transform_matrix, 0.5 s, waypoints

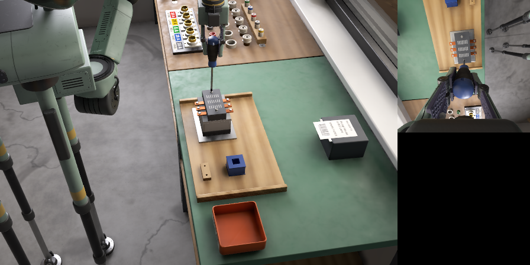R 586 -13 271, 0 0 -100, -97 26 0, 31. Base. Camera 219 -1094 1012, 20 69 -69, 96 -30 -1
matrix: -0.260 -0.965 0.000 0.586 -0.965 0.260 0.003 -0.013 -0.003 0.001 -1.000 0.271; gripper: 0.031
base: 0.000 0.000 0.000

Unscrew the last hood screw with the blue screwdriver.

matrix: -0.368 -0.930 0.004 0.586 -0.930 0.368 0.001 -0.013 -0.002 -0.003 -1.000 0.279; gripper: 0.022
